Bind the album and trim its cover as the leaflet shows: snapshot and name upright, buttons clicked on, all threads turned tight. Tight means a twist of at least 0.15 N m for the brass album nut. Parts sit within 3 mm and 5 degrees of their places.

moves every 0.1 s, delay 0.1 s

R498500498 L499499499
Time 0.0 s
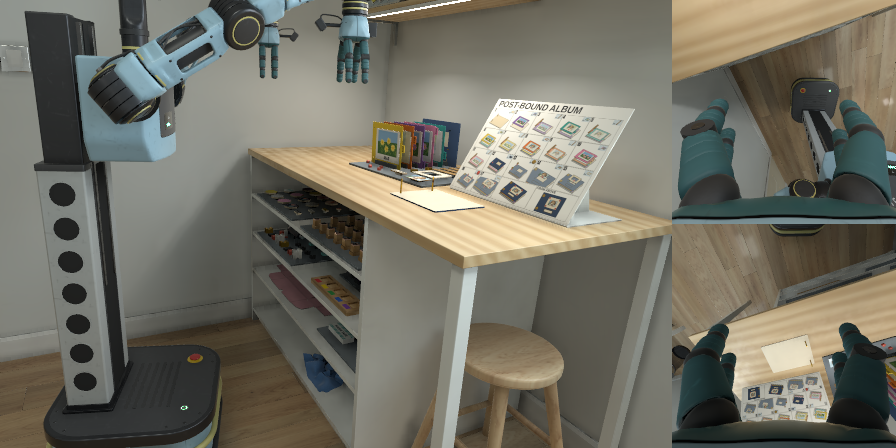C517 R513496546500600500485500599112t519434631i519566631m481566631r481434631e450470512 L451495636500600500516500401112t519566631i519434631m481434631r481566631e387469665

R498497498e501499501 L499496499
R498490498e501492501 L499489498e501490500
R498481498e501484503 L499480498e501481499
R498474499e501481506 L499473498e501475499
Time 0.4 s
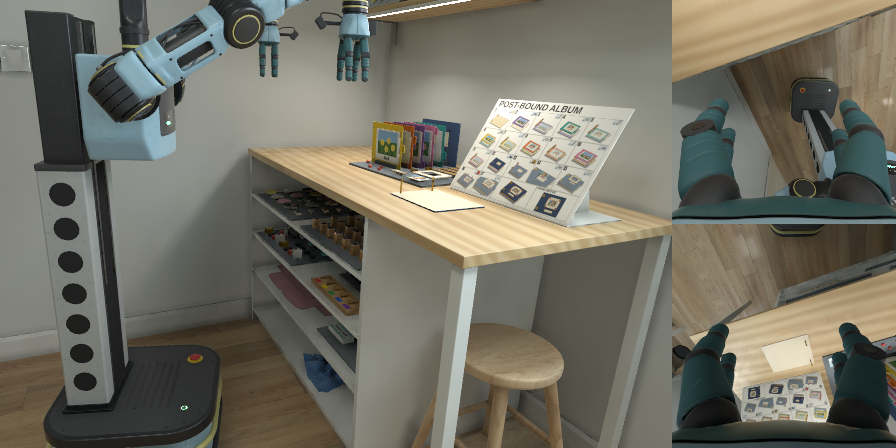C517 R513493546500600500485500599112t519434631i519566631m481566631r481434631e450468512 L451493636500600500516500401112t519566631i519434631m481434631r481566631e387467665

R498471499e502478505 L499471499e501472499
R499476499e501474499 L499475499e501474500
R499485498 L499484499
hold
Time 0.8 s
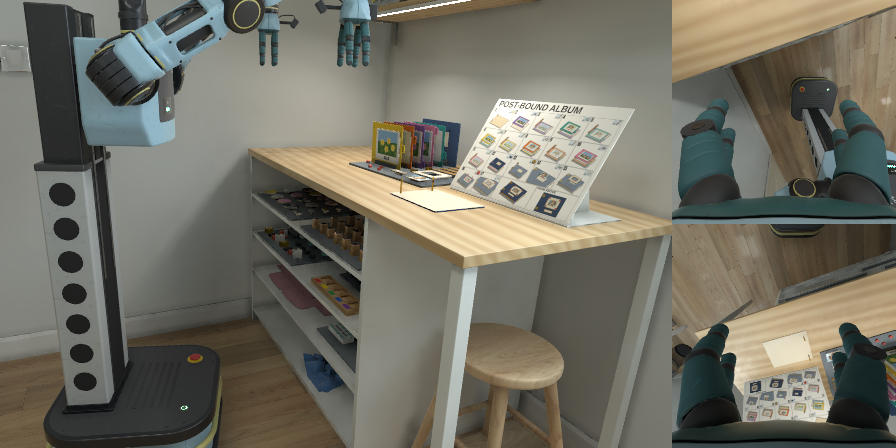C517 R513486546500600500485500599112t519434631i519566631m481566631r481434631e450462513 L451485636500600500516500401112t519566631i519434631m481434631r481566631e387460665

R498497498
hold
hold
hold
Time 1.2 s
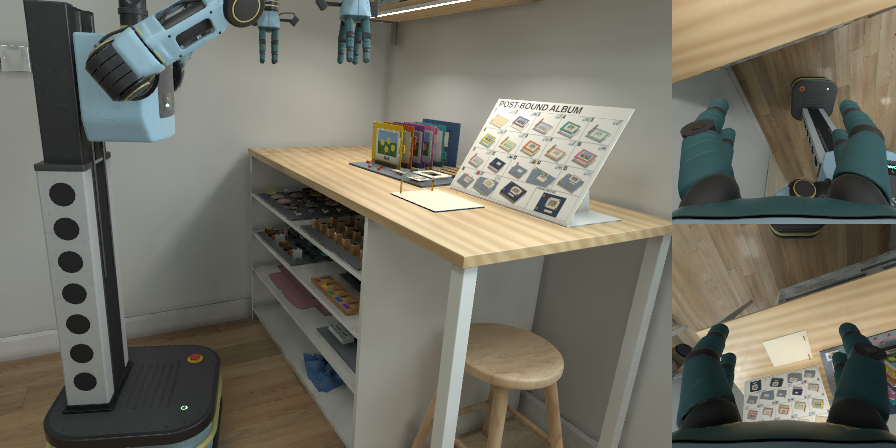C517 R513484546500600500485500599112t519434631i519566631m481566631r481434631e450459512 L451484636500600500516500401112t519566631i519434631m481434631r481566631e387458665

hold
R498500498500496500500t500502501i500497501m500497501r500503501 L503501487500503497500e507502501
R499500498500491500500t500510503i500485504m500485504r500515504 L508503474499506494500e513505501
R499500498500486500500t500504501i500494502m500494502r500506502 L514506458498509490500e517503499
R499500498500483500500t500511503i500483504m500483504r500517504e502505497 L518508446497512487500
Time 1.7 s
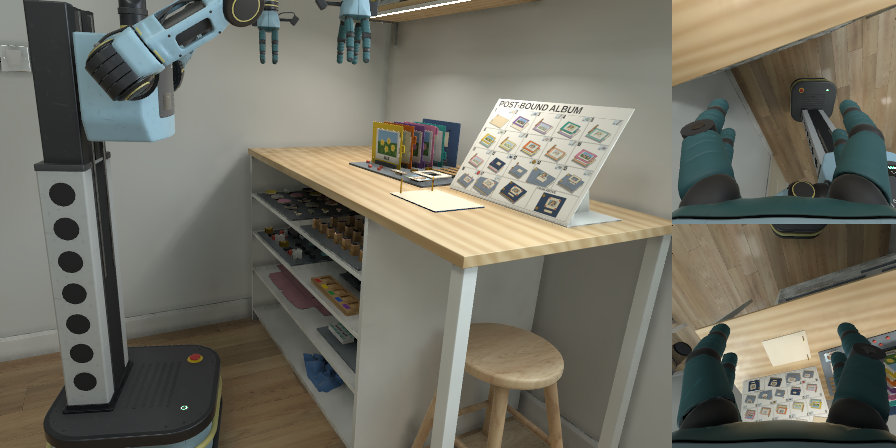C517 R513484546500600500481500598108t519437632i519562632m481562632r481438632e450459512 L452485633503600500513499401112t519566631i519434631m481434631r481566631e388458666

R498500498500483500500t500499499i500501499m500501499r500499499 L519510437496513485500
R498500498500485500500t500506501i500490501m500490501r500510501 L517511432496515484500e521496492
Rt500496498i500506498m500506498r500494498 L514512429496515484500e521497491
Rt500494498i500510497m500510497r500490497 L510514429495516484500e520496490
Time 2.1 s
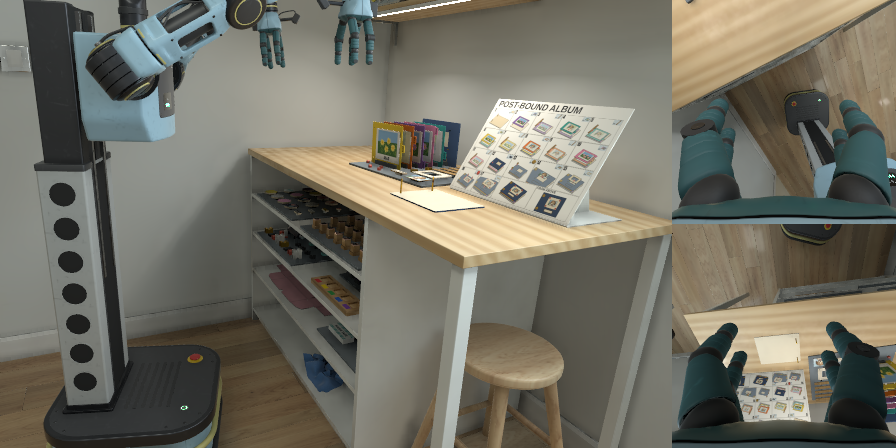C517 R513484546500600500464500593094t519443634i519553634m481553634r481447634e451460511 L459488615517599496499496400112t519566631i519434631m481434631r481566631e394457663

L506516429495516483500e517493488
R498500498501499500500 L502517429495517483500e515491487
L497519430495517482500e513491487
L492520432495517482500e512491486
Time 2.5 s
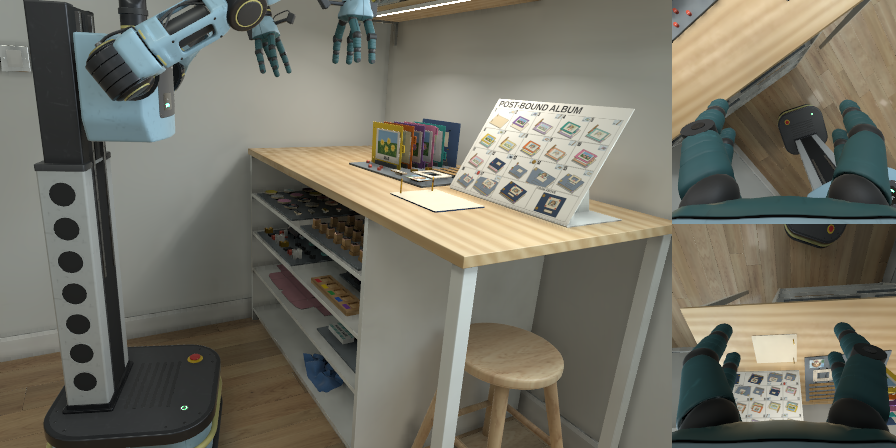C517 R513484546500600500460500592108t519438632i519561632m481561632r481439632e451460512 L462492592532594488481494402112t519566631i519434631m481434631r481566631e400455659

L487521436494518482500e510492487
L483522440494518482500e508491487
L479521447495518482500
L477520454495517483500
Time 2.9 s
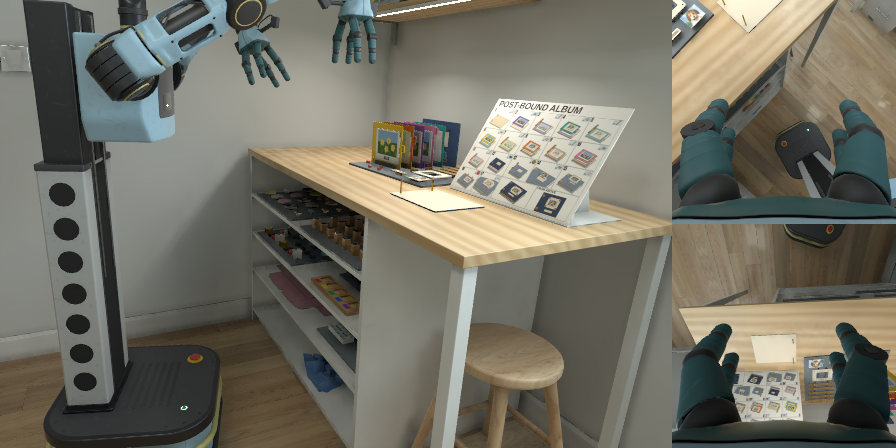C517 R513484545499600500460499591109t519437632i519562632m481562632r481438632e451460511 L459500569548584475460496408112t519566631i519434631m481434631r481566631e403450653

L478516463496515485500
L481513473496512489500
L487508483497508493500
R498500500
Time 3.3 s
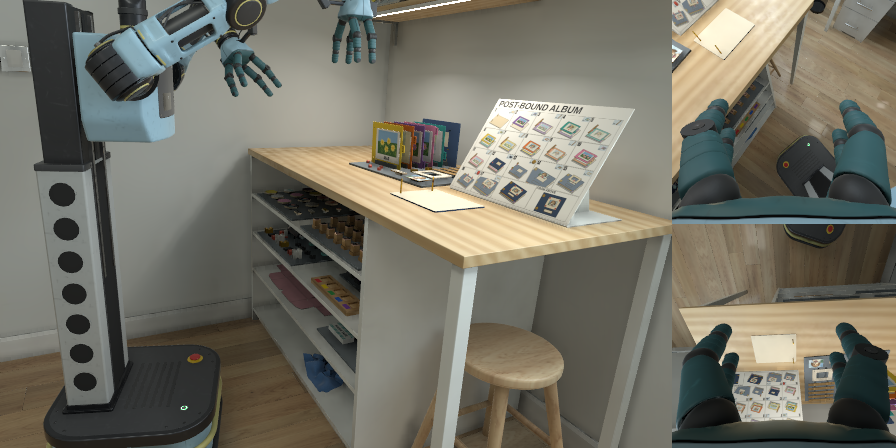C517 R513484545499600500460499592109t519437632i519562632m481562632r481438632e451460511 L453505558556575464446500416112t519566631i519434631m481434631r481566631e404448650

hold
hold
hold
hold
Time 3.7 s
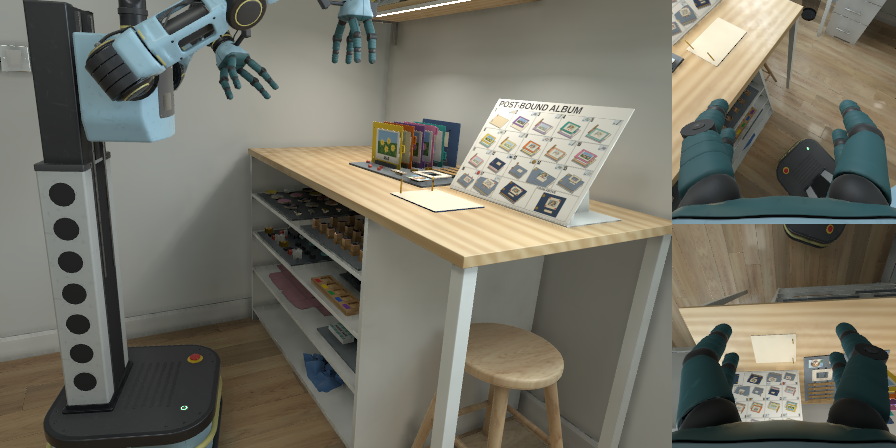C517 R513484546499600500460499591109t519437632i519562632m481562632r481438632e451460511 L452505556557573462444500417112t519566631i519434631m481434631r481566631e404448650

hold
hold
L499499499
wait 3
B505504502
B513512505
B523522509
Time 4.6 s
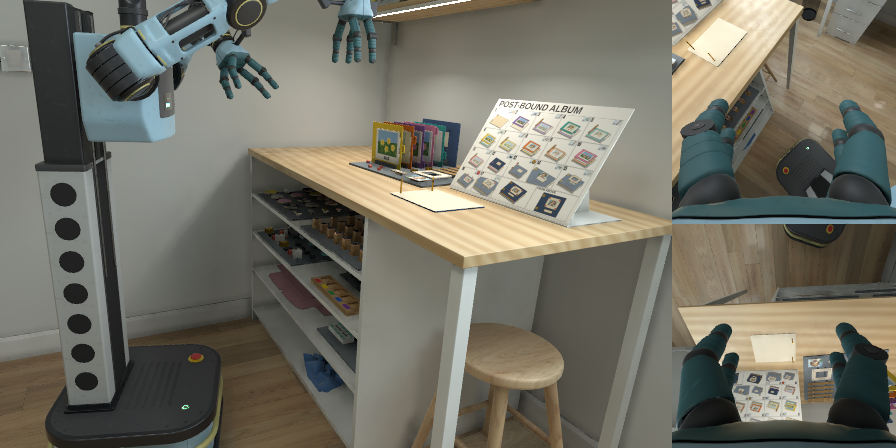C517 R513484547500600501459499591109t519437632i519562632m481562632r481438632e452460512 L452505557557573462444500417112t519566631i519434631m481434631r481566631e404448651

R502502505499500500500 B532530513
B539536515
L500500503500500500500 B542540517
B544542517
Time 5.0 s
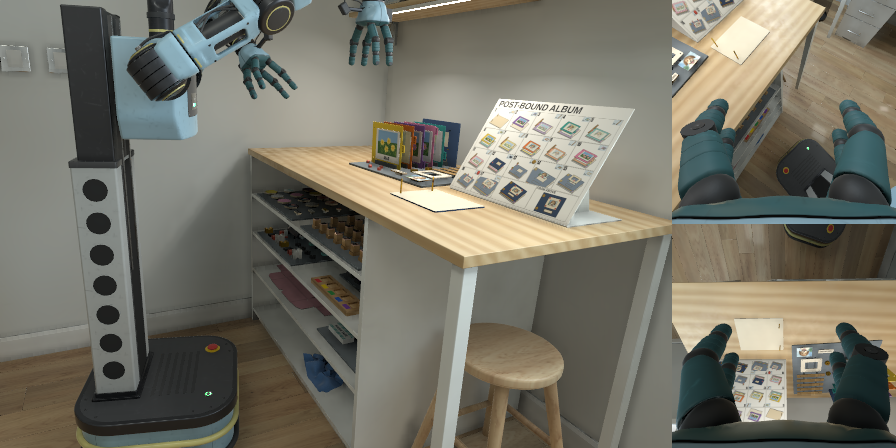C517 R526485569500600500456500590109t519437632i519562632m481562632r481438632e464460529 L465505577558573464448500415112t519566631i519434631m481434631r481566631e412448666

B543541517
B540538516
B535532514
B528525511
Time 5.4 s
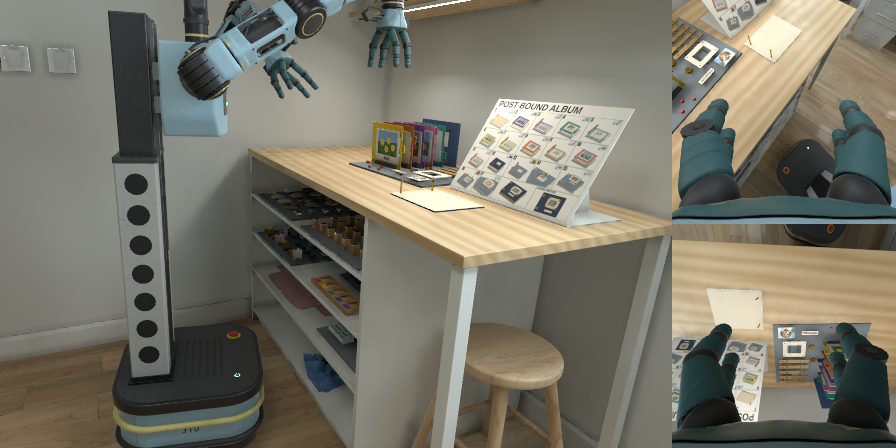C517 R542485601500600500451500587109t519437632i519562632m481562632r481438632e484460559 L480505605560573467453500412112t519566631i519434631m481434631r481566631e423448693

B519517508
R496499494 B509508503
hold
hold
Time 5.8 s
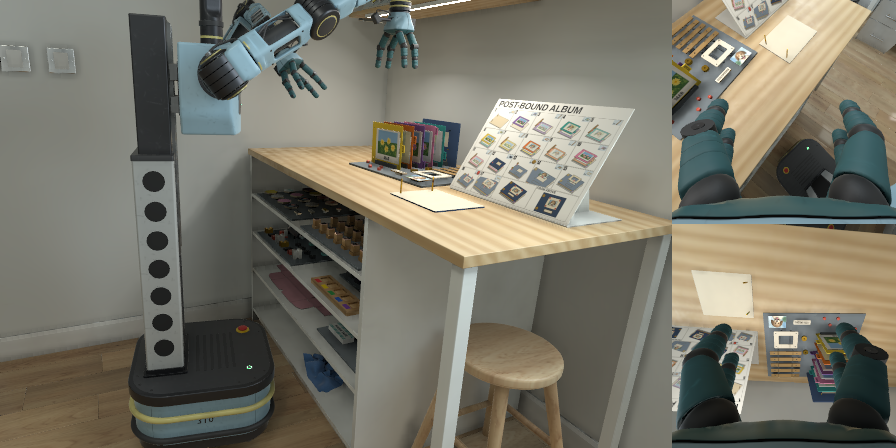C517 R545484608500600500450500586109t519437632i519562632m481562632r481438632e488459565 L483505611561573468454500411112t519566631i519434631m481434631r481566631e425447698

hold
hold
hold
hold
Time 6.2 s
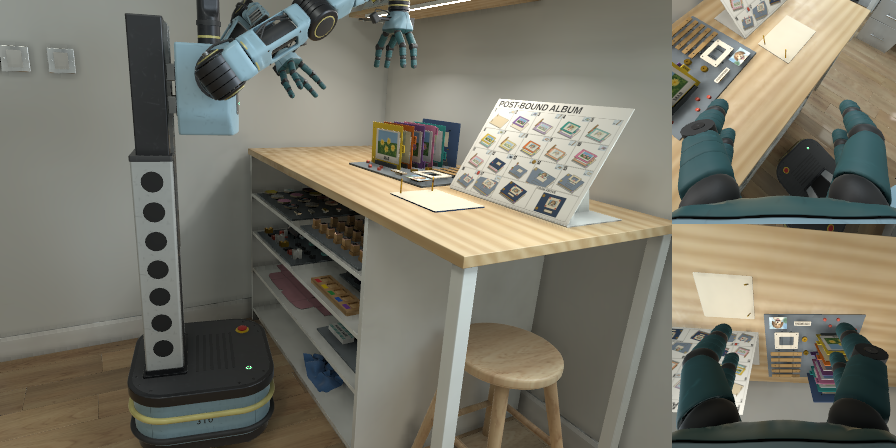C517 R545485607500600500450500586109t519437632i519562632m481562632r481438632e488460566 L483505611560573468454500411112t519566631i519434631m481434631r481566631e425448698

hold
hold
hold
hold
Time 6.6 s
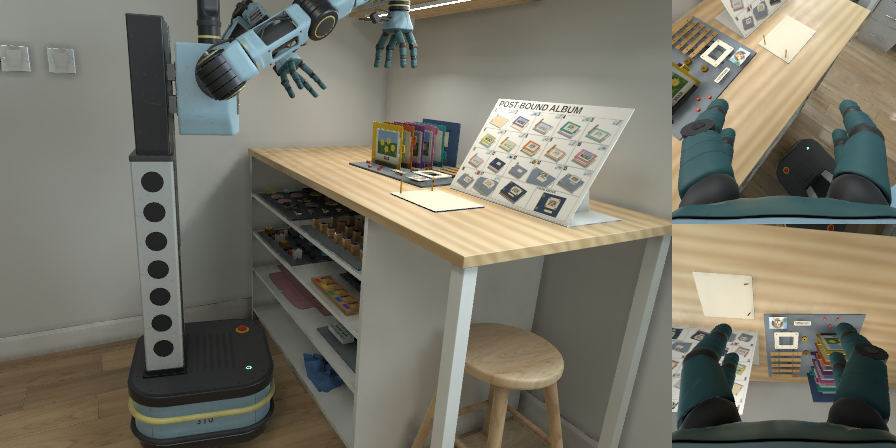C517 R545484607500600500450500586109t519437632i519562632m481562632r481438632e488460566 L483505611561573468454500411112t519566631i519434631m481434631r481566631e425448698

R502506494500496500500
R505513488500491500500
R509522480500485500500
R512529475500480500500
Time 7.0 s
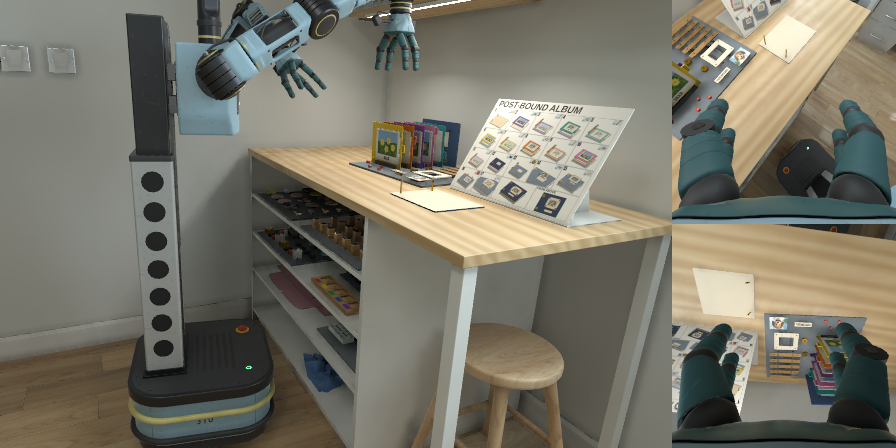C517 R547488605500600500443500582109t519437632i519563632m481562632r481438632e489459561 L483505611561573468454500411112t519566631i519434631m481434631r481566631e425448699

R514534472500477500500
R515536471500476500500
R515536471500475500500
R516536470500475500500
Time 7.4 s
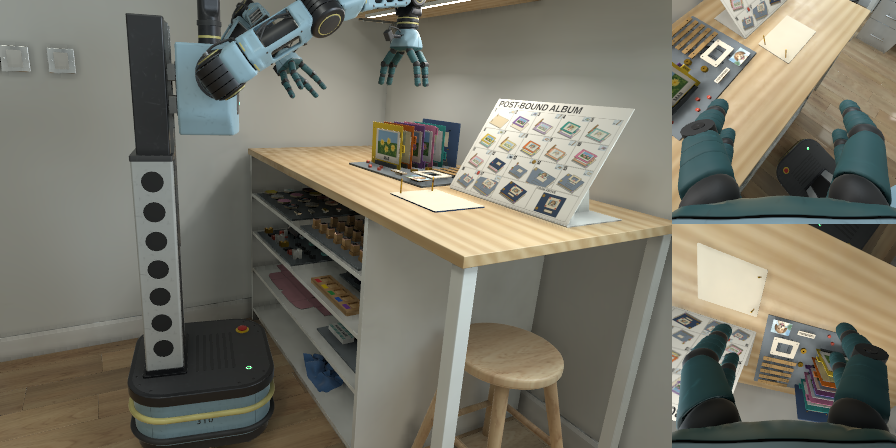C517 R552499596500600500424500565109t519437632i519563632m481562632r481437632e493460549 L483505611561573468454500411112t519566631i519434631m481434631r481566631e425448699

R515536470500475500500
R516536470500475500500
R516536470500475499500
R516536471500475499500
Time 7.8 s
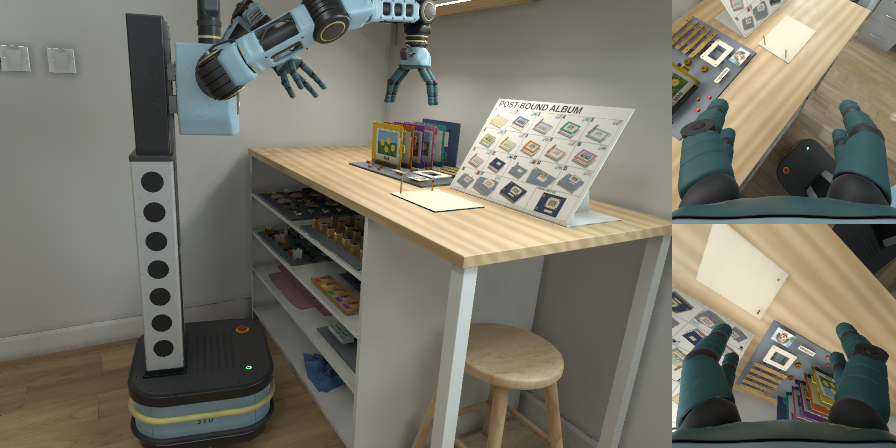C517 R557511586499600500409500541109t519437632i519563632m481562632r481437632e496464541 L483505611561573468454500411112t519566631i519434631m481434631r481566631e425448699

R516536471500475499500
R516536471500476500500
R516536470500476500500
R516536470500476500500
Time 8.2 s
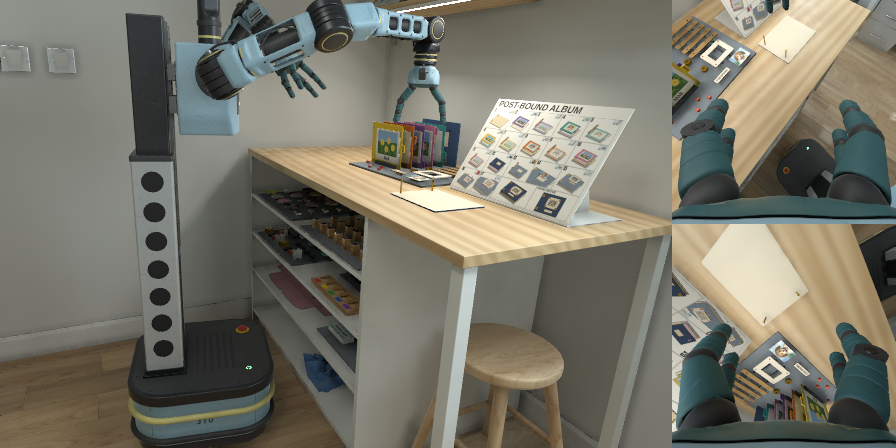C517 R563523577499600500401499514109t519437632i519563632m481563632r481437632e498470535 L483505611561573468454500411112t519566631i519434631m481434631r481566631e425448699

R516536470500475499500
R516536471500475499500
R516536471500475499500
R516537471500475499500
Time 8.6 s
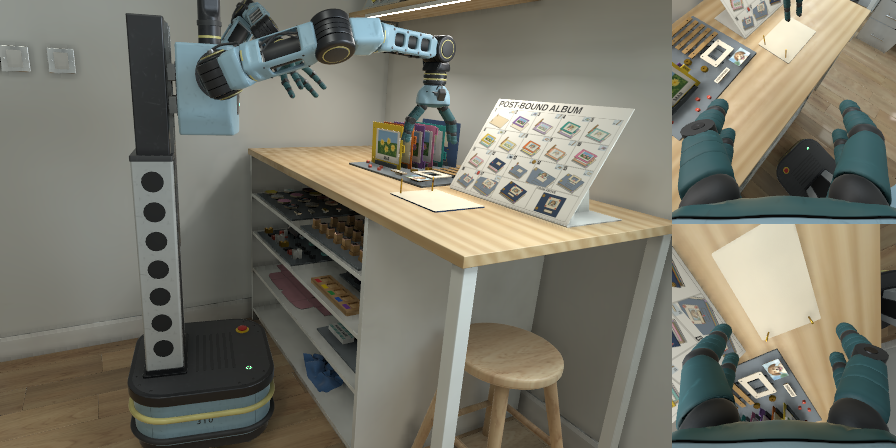C517 R568535567499600500401500487109t519437632i519563632m481563632r481437632e500476532 L483505611561573468454500411112t519566631i519434631m481434631r481566631e425448699

R515539471500476499500
R515541472499477499500
R511545478499482499500
R507548485499488500500
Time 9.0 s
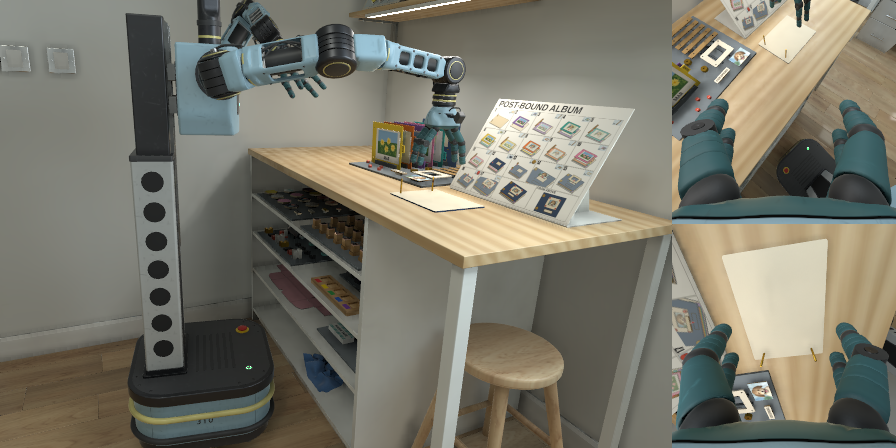C517 R573548559500600500407500462109t519437632i519563632m481563632r481437632e502484531 L483505611561573468454500411112t519566631i519434631m481434631r481566631e425448698

R503545492500493500500
R501537497
R499523499500499499500
R499512500
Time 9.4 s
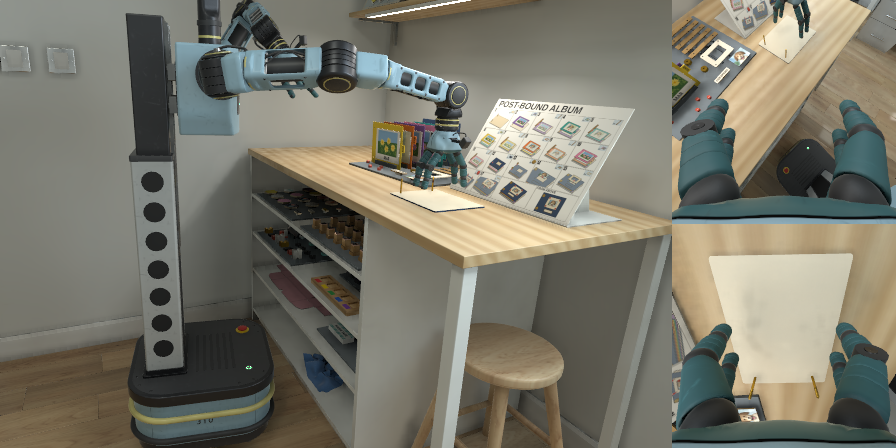C517 R574560556499600500410499457109t519437632i519563632m481563632r481437632e503490532 L483505611561573468454500411112t519566631i519434631m481434631r481566631e425448698

R498504500
hold
hold
hold
hold
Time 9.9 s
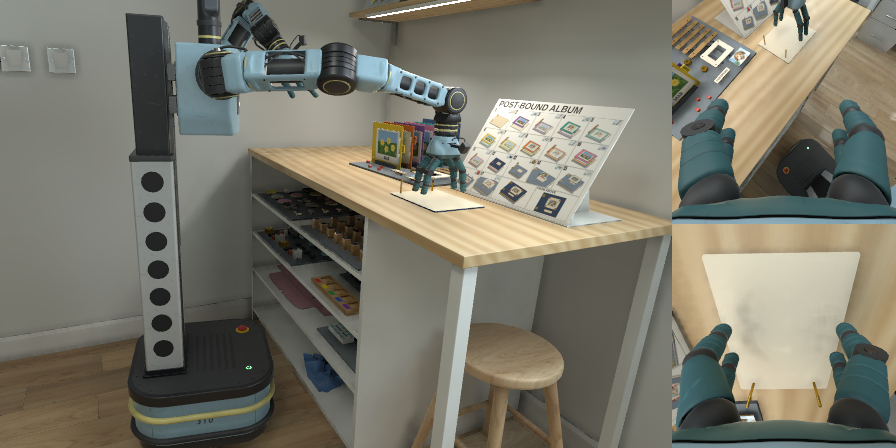C517 R574562556500600500410500457109t519437632i519563632m481563632r481437632e503492531 L483505611561573468454500411112t519566631i519434631m481434631r481566631e425448698

hold
R498498500
R497498500
hold
R498499500
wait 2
R499504501
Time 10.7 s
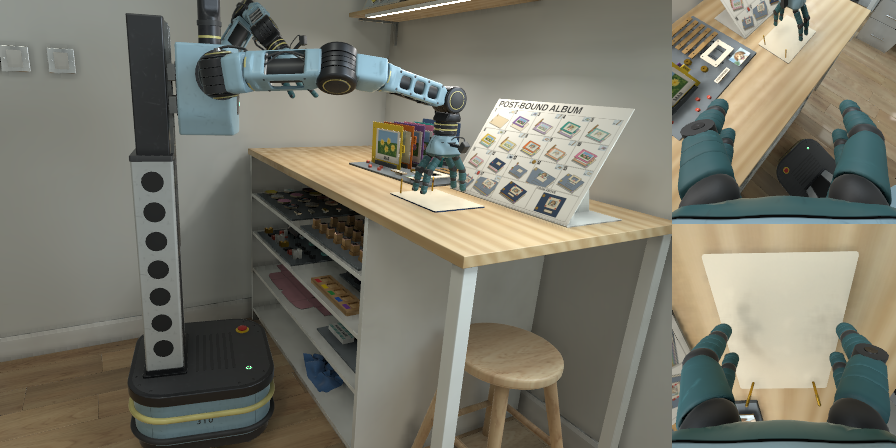C517 R574562557500600500410500457109t519437632i519563632m481563632r481437632e503491531 L483505611561573468454500411112t519566631i519434631m481434631r481566631e425448698

R499510501
R499514501
R500515502
R500515502
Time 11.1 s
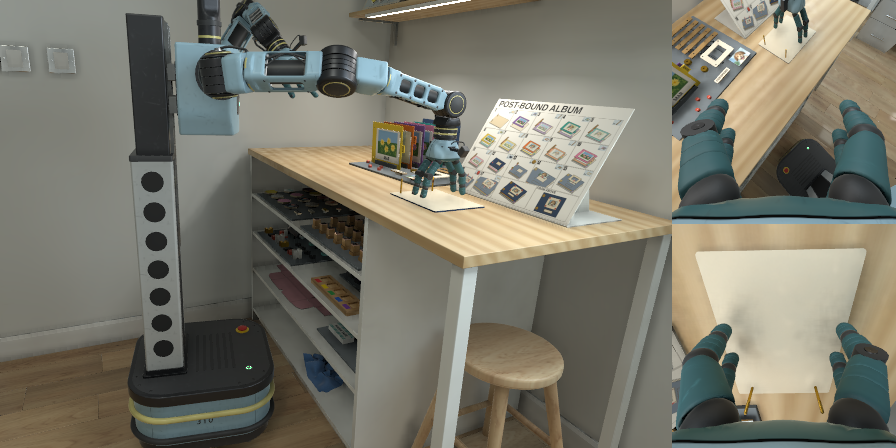C517 R574566557500600500410500457109t519437632i519563632m481563632r481437632e503494532 L483505611561573468454500411112t519566631i519434631m481434631r481566631e425448698

R497513502
R486508501
R473504501
R456503503
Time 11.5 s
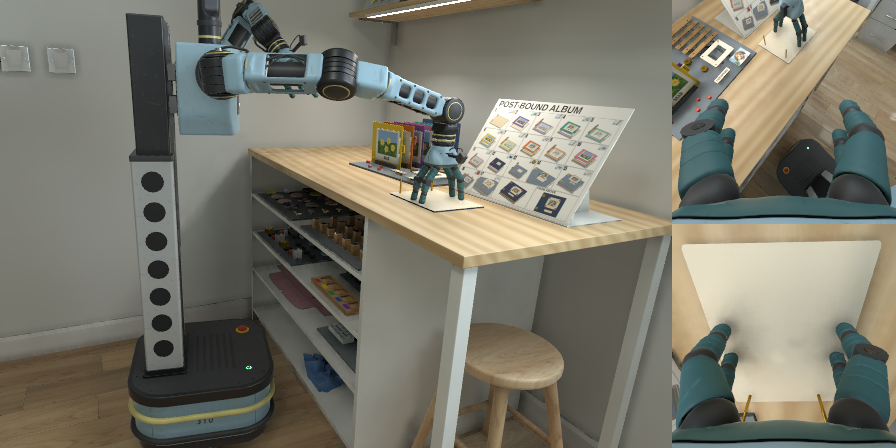C517 R573568557500600500410500457110t519436631i519562632m481562632r481436631e504495532 L483505611561573468454500411112t519566631i519434631m481434631r481566631e425448698

R446503506t500501500i500501499m500501499r500501500e486484454
R442503515501499500500e486489460
R444503525i500502499e490493474
R451503536501498501500t500501500e496494492
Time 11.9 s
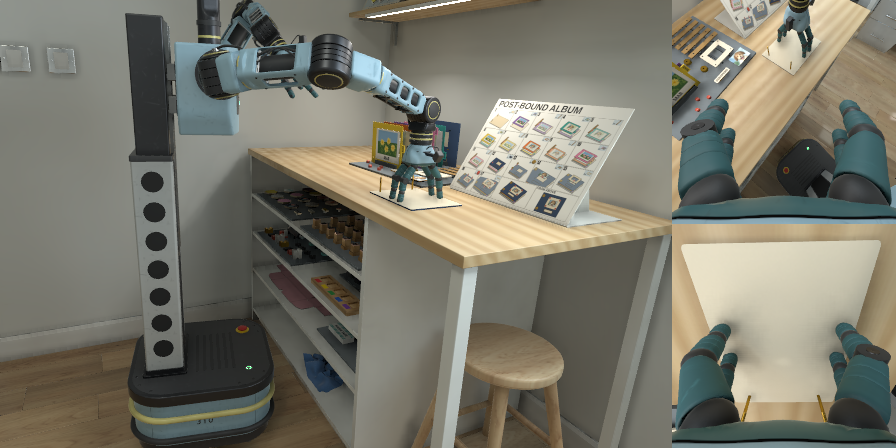C517 R558568560501600500410500456109t519437631i519562631m481562631r481436631e500488518 L483505611561573468454500411112t519566631i519434631m481434631r481566631e425448699

R458502545501497501500m500501500e502493508
R463502551r500501500e506494519
R467502555500497500500e508498525
R468502556500497500500e509499530
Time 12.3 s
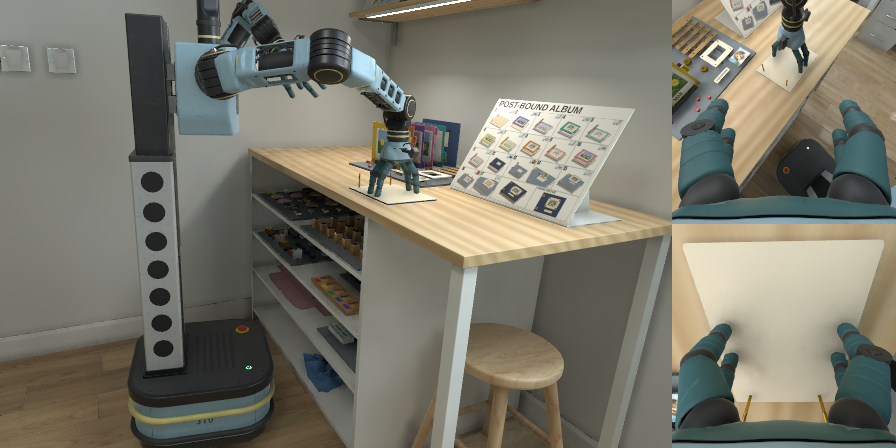C517 R544568576500600500411500454110t519438631i519564631m481564631r481437631e500485520 L483505611561573468454500411112t519566631i519434631m481434631r481566631e425448698

R469502557501497500500e509499534
R469502557501496501500
R470502556
R470502556501497500500t499499500m500499501
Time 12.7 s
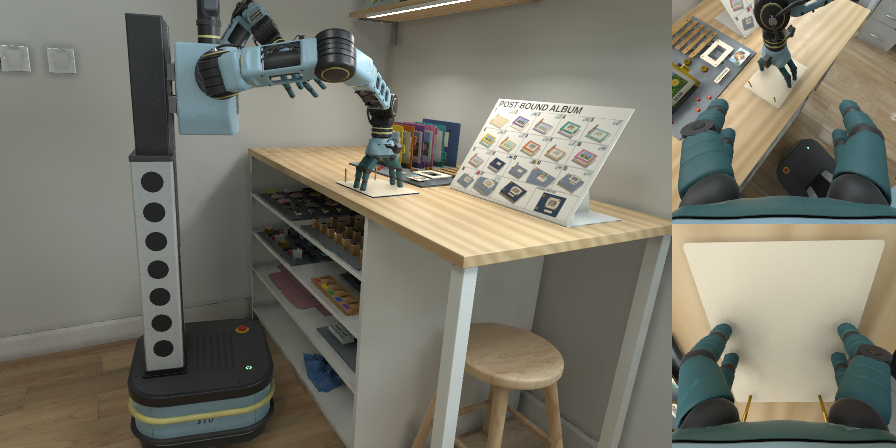C517 R536568591500600500413500451110t519438631i519564631m481564631r481437631e502485528 L483505611561573469454500411112t519566631i519434631m481434631r481566631e425447698

R470502557501497500500i500499501
R469502557500496500500
R469502557
R469502557501497500500r500499501
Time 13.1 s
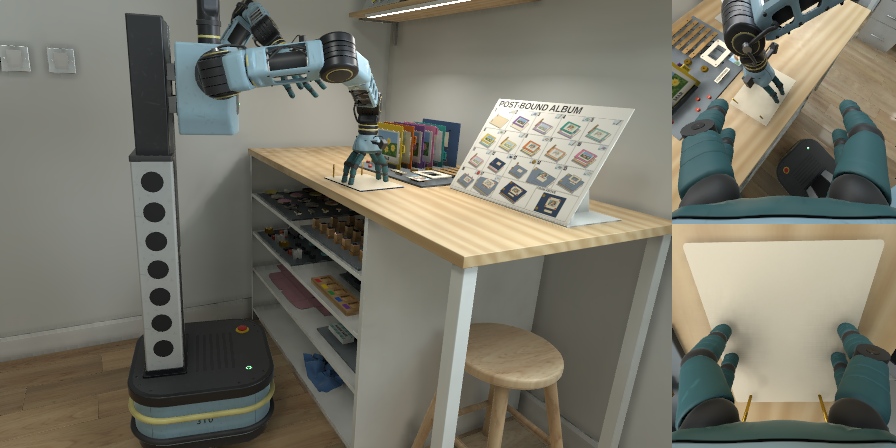C517 R527568611500600499415500448111t518437631i519564631m481564631r481438631e503485544 L483505611561573469454500411112t519566631i519434631m481434631r481566631e425447698

R469502556501497500500
R470502556501496500500m500498501
R470502556i500499500
R470503557501497500500m500499500
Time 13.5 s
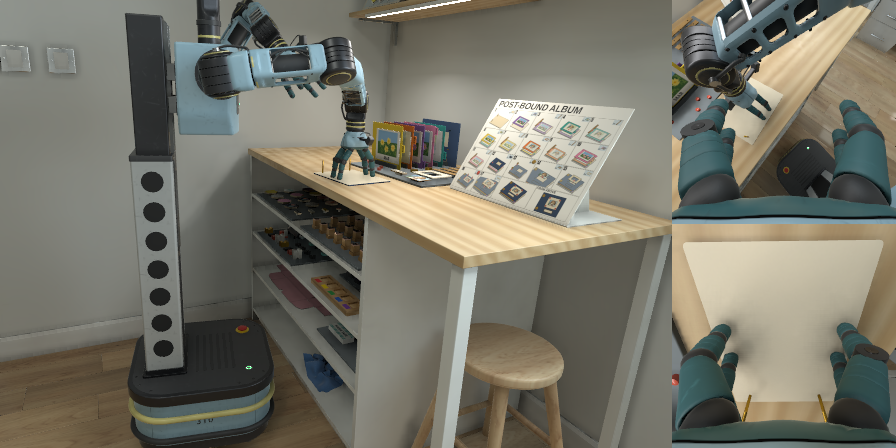C517 R518568629500600500417500445110t518437631i519563631m481563632r481437632e501488559 L483505611561573469454500411112t519566631i519434631m481434631r481566631e425447698

R470503555501497500500t501500500r500500499
R473503549501497500500
R477502539
R484502526501498500500
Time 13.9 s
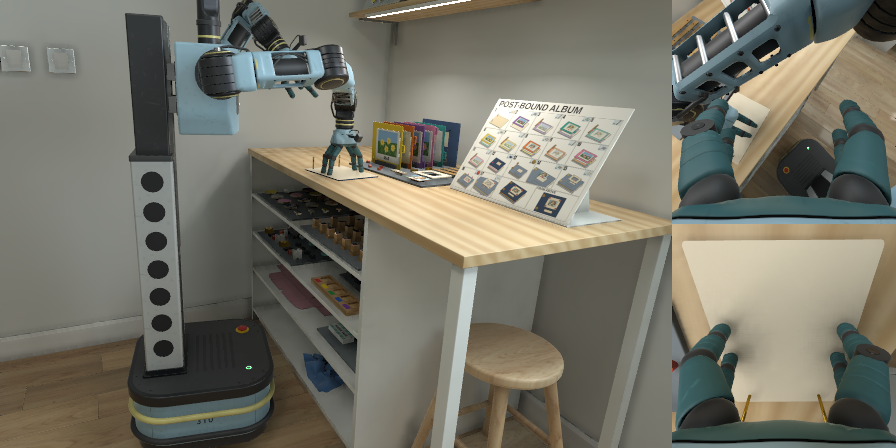C517 R510568644500600500418500443111t519437631i519563631m481563631r481436631e497491573 L483505611561573469454500411112t519566631i519434631m481434631r481566631e425447698

Rr500501500
hold
Rt499501500
hold
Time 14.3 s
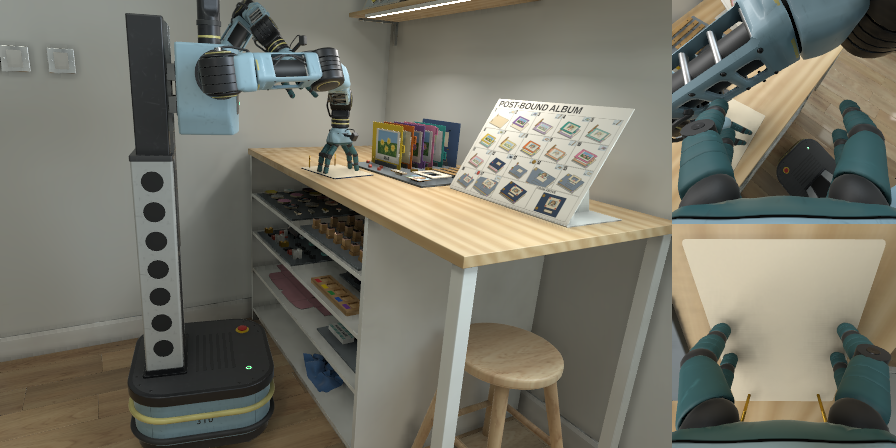C517 R508568648500600500419500442110t519437631i519564631m481563631r481437631e495492576 L483505611561573468454500411112t519566631i519434631m481434631r481566631e425448698

hold
Ri500498501r500501501e501506500
Re502510498
Rt499504500i500495500m500496500r500505500e503515497
R499494500t500513500i500488500m500488500r500513500e504514496
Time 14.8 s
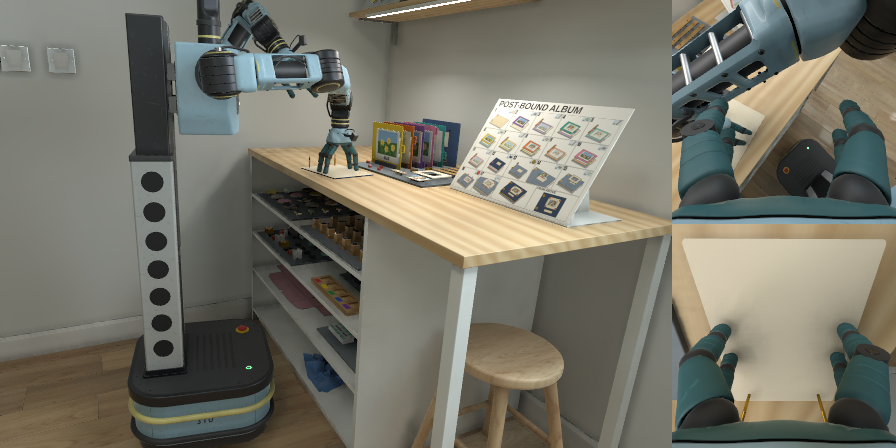C517 R508568648500600500419500441109t519438631i519563631m481563631r481437631e496494575 L483505611561573468454500411112t519566631i519434631m481434631r481566631e425448698

R499482500t500513500i500487500m500488500e503505496
R501466497501501499500t500513500i500487500m500488500r500513500
R504453492502502500500t500512500i500488500m500488500r500512500
R511453480504505500500t500513500i500488500m500488500r500513500
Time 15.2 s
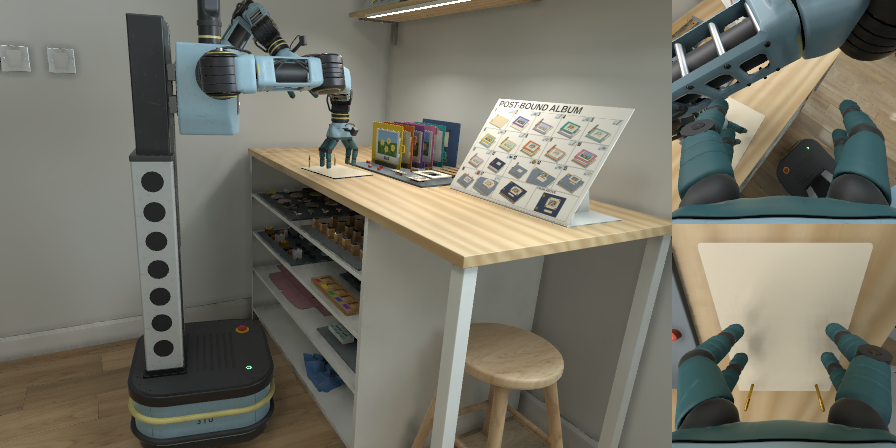C517 R508562648500600501419500442081t518452631i519550631m481550631r481450631e497494574 L483505611561573468454500411112t519566631i519434631m481434631r481566631e425448699

R520460467507508501500t500512500i500488500m500488500r500512500
R527471456510511502500t500512500i500488500m500488500r500512500
R530480451512512502500t500512500i500488500m500488500r500512500
R526488455511511502500t500512500i500488500m500488500r500512500
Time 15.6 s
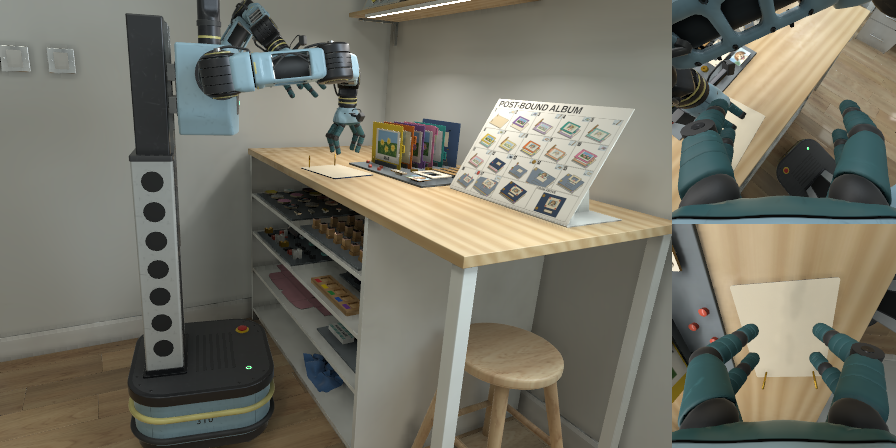C517 R515550638500600509414505449052t518468631i519536631m481536631r481465631e501488561 L483505611561573468454500411112t519566631i519434631m481434631r481566631e425448699

R521492464508509501500t500512500i500488500m500488500r500512500
R513495477505506501500t500505500i500488500m500488500r500512500
Rt500505500i500495500m500495500r500505500
Ri500495500m500495500r500505500
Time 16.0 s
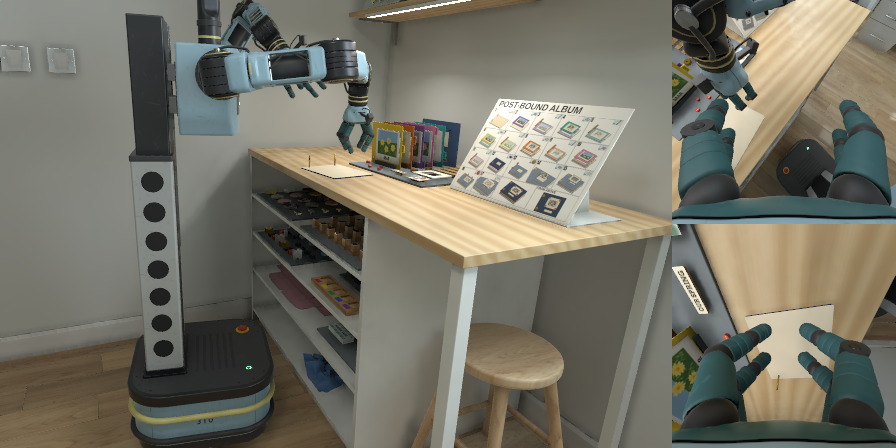C517 R521547628500598518409508458026t518480631i519522631m481523631r481478631e504487544 L483505611561573468454500411112t519566631i519434631m481434631r481566631e425448699

Rt500508497i500488496m500488496r500512496
Rt500501500i500497500m500497500r500502500
Rr500500501
hold
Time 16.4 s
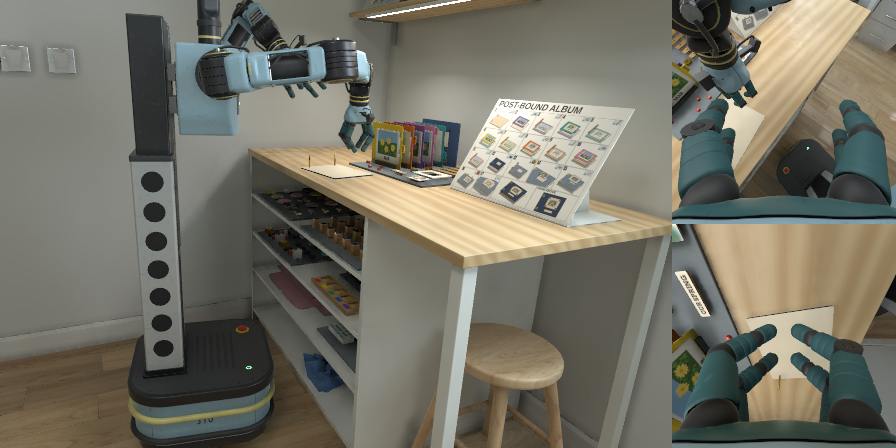C517 R521547627500598518409508459015t518484630i519516630m481516630r481485630e504487543 L483505611561573468454500411112t519566631i519434631m481434631r481566631e425448699

Rm500501501
R499500499t500499500r500499500
R500500499
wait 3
B500500502
B501498509
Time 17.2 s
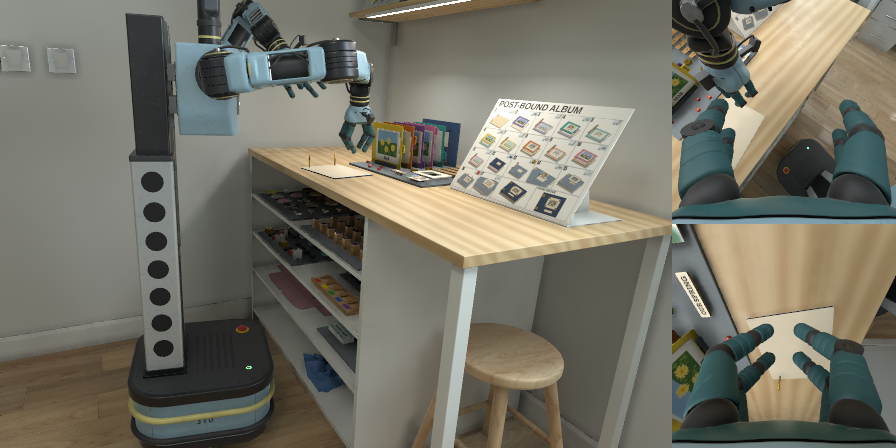C517 R522548627500598518409508459020t518482631i519518631m481518631r481482631e504487543 L483505611561573469454500411112t519566631i519434631m481434631r481566631e425448699

B502495520
B503492532
B504490542
B504488552
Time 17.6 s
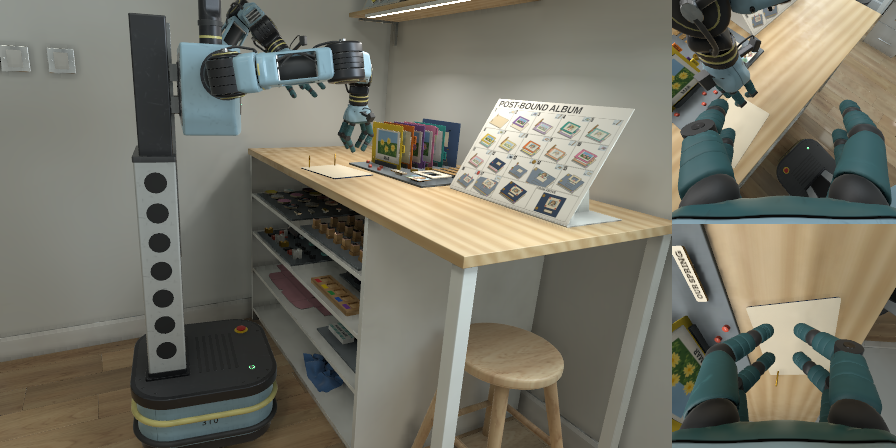C517 R520548635498598518413508451020t518482631i519518631m481518631r481482631e510488550 L483505616563573474462500407112t519566631i519434631m481434631r481566631e418448697

B505486561
B506484568
B507482572
B508482575
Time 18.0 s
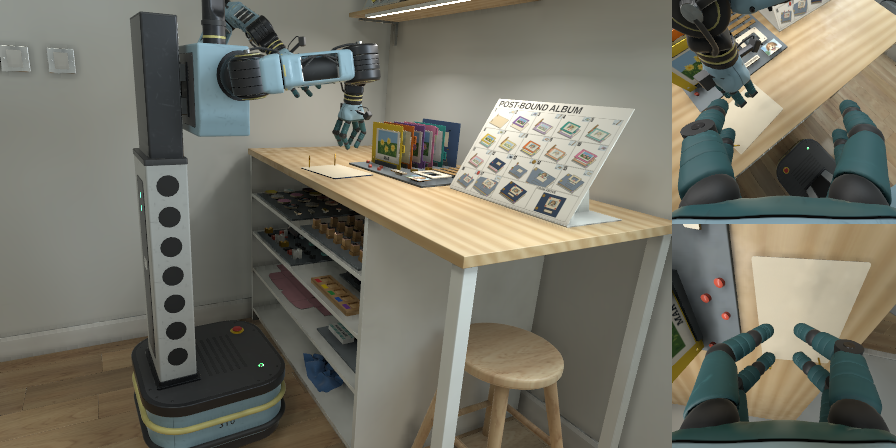C517 R514547652495598518425508434020t518482631i519518631m481518631r481482631e521487566 L482505626567573487482500402112t519566631i519434631m481434631r481566631e401448692

B508482577
B507482576
B507483573
B507484569
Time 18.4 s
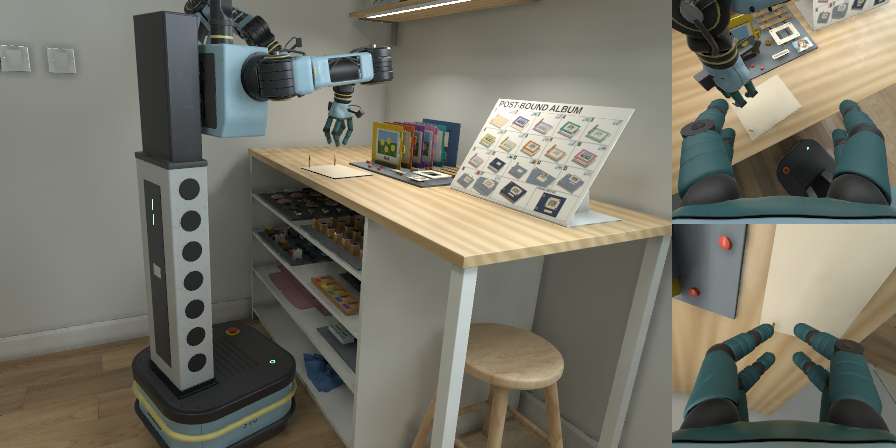C517 R505548668491598516440507420020t518482631i519518631m481518631r481482631e529488582 L479505635568573501502500400112t519566631i519434631m481434631r481566631e388448686

B506485563
B505487555
B504489546
B503492535
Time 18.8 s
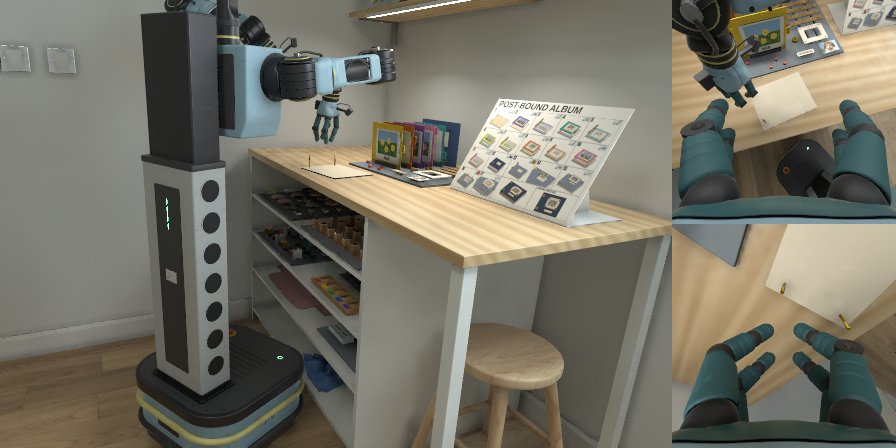C517 R493548681488598514457508410020t518482631i519518631m481518631r481482631e533487605 L474505644567573515522500402112t519566631i519434631m481434631r481566631e373448673

B502495524
B501497512
hold
hold
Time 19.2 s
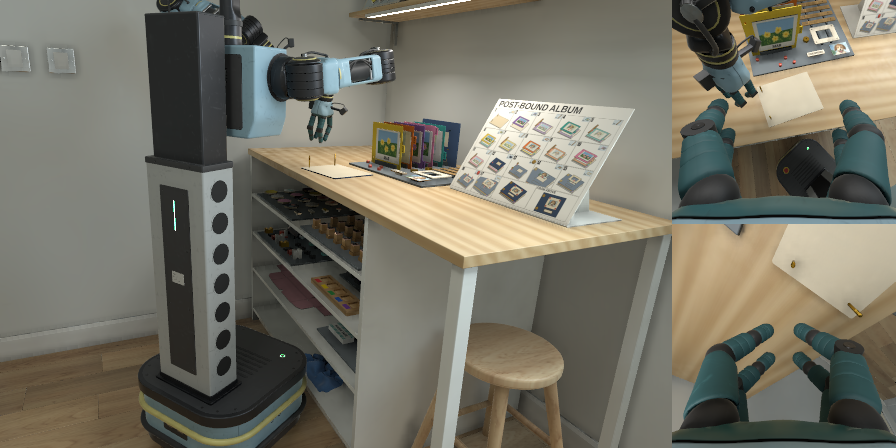C517 R490548684488598513461508408020t518482631i519518631m481518631r481482631e534487609 L472505646566573518526500403112t519566631i519434631m481434631r481566631e370448671

hold
hold
R506489497501502501500
R513477495503504503500
R522462493504507505500
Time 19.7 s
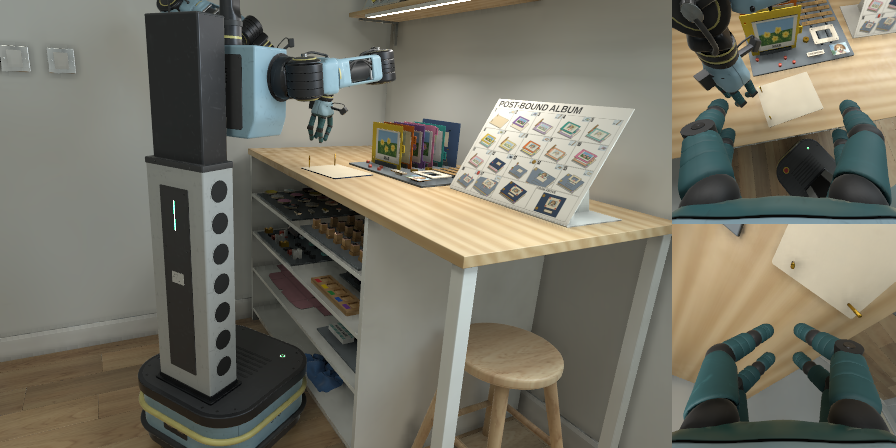C517 R491546683487598514460508409020t518482631i519518631m481518631r481482631e535487607 L472505646566573518526500403112t519566631i519434631m481434631r481566631e371448671

R529452491506509507500
R538449488507510508500
R546451486508512509500
R555461484508514510500
